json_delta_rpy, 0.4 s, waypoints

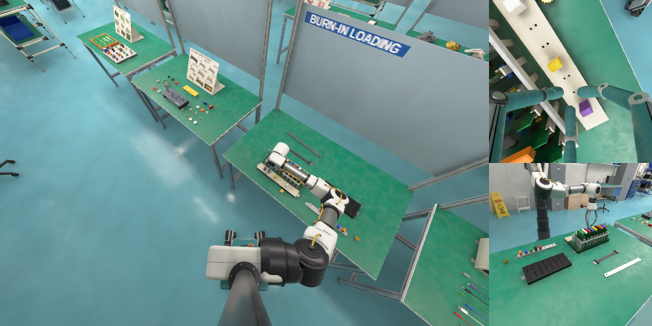R 576 -183 108, 6 2 -100, 21 98 3, 22, tips 0 -17 199, 15 9 199, -15 8 199. Base. Camera 43 -4 1198, 47 2 -88, 3 -100 0

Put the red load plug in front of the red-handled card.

{"arm": {"position": {"x": -109.8, "y": -132.6, "z": 0.5}, "rotation": {"roll": -0.4, "pitch": 1.5, "yaw": 1.0}, "grip": 0.14, "thumb": {"thumb_x": 0.0, "thumb_y": -1.3, "thumb_z": 0.2}, "index": {"index_x": 1.2, "index_y": 1.1, "index_z": 0.0}, "middle": {"middle_x": -1.1, "middle_y": 0.8, "middle_z": 0.2}}, "base": {"forward": -0.1, "left": -0.1, "turn_left": 0.0}}
